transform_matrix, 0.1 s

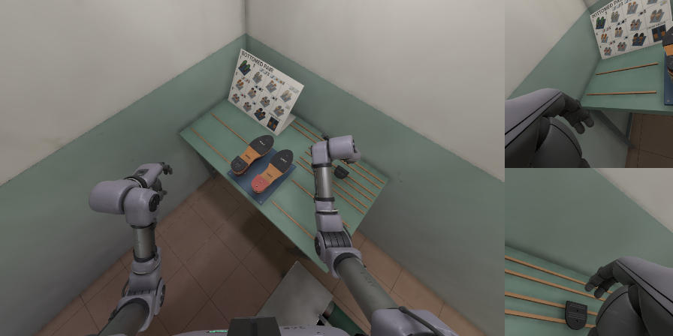R 540 -399 977, 0 0 -100, 39 -92 0, 78, tips 15 0 124, 25 93 126, 5 93 125, -11 40 66, -27 37 59. L 431 308 1057, 0 0 -100, -100 0 0, 63, tips 15 -7 124, 24 -86 125, 5 -86 125, -11 -40 66, -27 -38 59. Base. Camera 219 -3 1652, 39 -2 -92, -4 -100 0
right matrix: 0.921 0.389 0.000 0.540 0.389 -0.921 0.000 -0.399 0.000 0.000 -1.000 0.977; gripper: 0.078; thumb: 0.015 0.000 0.124; index: 0.025 0.093 0.126; middle: 0.005 0.093 0.125; ring: -0.011 0.040 0.066; little: -0.027 0.037 0.059
left matrix: -0.001 -1.000 0.002 0.431 -1.000 0.001 0.001 0.308 -0.001 -0.002 -1.000 1.057; gripper: 0.063; thumb: 0.015 -0.007 0.124; index: 0.024 -0.086 0.125; middle: 0.005 -0.086 0.125; ring: -0.011 -0.040 0.066; little: -0.027 -0.038 0.059
base: 0.000 0.000 0.000

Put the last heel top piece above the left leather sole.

right matrix: 0.921 0.388 -0.002 0.540 0.388 -0.921 -0.001 -0.397 -0.002 0.000 -1.000 0.976; middle: 0.005 0.094 0.125; little: -0.027 0.037 0.060
left matrix: -0.002 -1.000 0.004 0.430 -1.000 0.002 0.000 0.310 0.000 -0.004 -1.000 1.058; gripper: 0.064; ring: -0.012 -0.039 0.066
base: 0.002 -0.009 -0.014
